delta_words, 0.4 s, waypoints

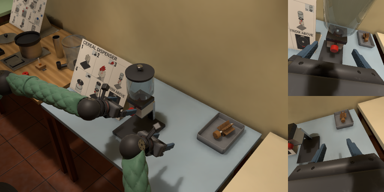R 59 911 789, 55 56 61, 74 0 -67, 66. L -107 890 977, 58 50 64, 74 0 -67, 110. Base. Camera 1117, -1 65 76, 100 2 0

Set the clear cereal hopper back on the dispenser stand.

L left 31 up 30 near 35 tipaway 0 B500500500
